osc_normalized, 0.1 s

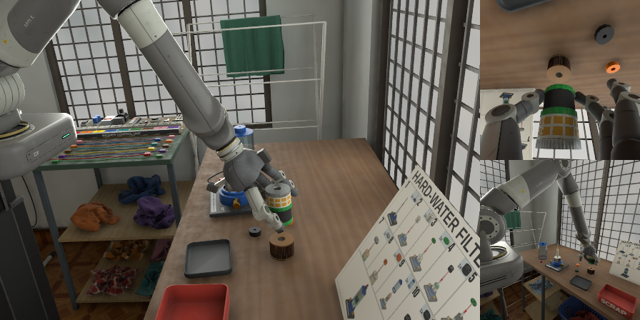R 730 0 946, 53 0 -85, 0 100 0, 52, tips 0 -39 176, 30 94 177, 0 36 178, -30 95 177. Base. Camera 844 -839 1437, -21 90 -38, 98 19 -8

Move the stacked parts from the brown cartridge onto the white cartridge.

[-0.027, 0.037, 0.091, 0.000, 0.000, 0.027, 0.51, 0.000, 0.000, 0.000, 0.000, 0.000, 0.000, 0.000, 0.000, 0.000, 0.000, 0.000, 0.000, 0.000, 0.000, 0.000]
